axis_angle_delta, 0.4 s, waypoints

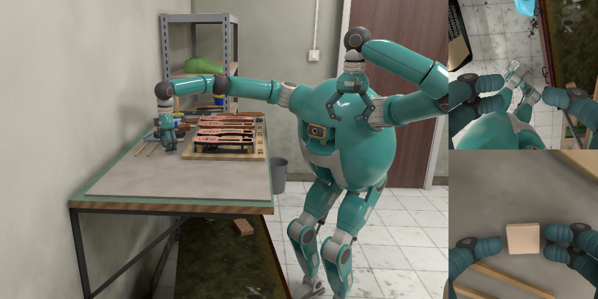R 669 -329 12, 0 -1 -100, 15 99 0, 39, tips 0 -29 130, 12 27 131, -12 27 131. L 367 273 199, 0 0 -100, 65 -76 0, 35, tips 0 27 130, 12 -26 131, -12 -26 131. Base. Camera 1284 868 466, -57 -76 -33, -80 60 -1

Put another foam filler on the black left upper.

right position: 0.0 0.0 -0.2; rotation: -0.19 -0.98 -0.06 0.3; gripper: 2.9; thumb: 0.0 0.5 0.0; index: 0.0 -0.5 0.0; middle: 0.0 -0.5 0.0
left position: 0.0 0.0 0.0; rotation: 0.67 -0.13 0.73 0.9; thumb: 0.0 0.0 0.0; index: 0.0 0.1 0.0; middle: 0.0 0.1 0.0
base: 0.0 0.0 0.0
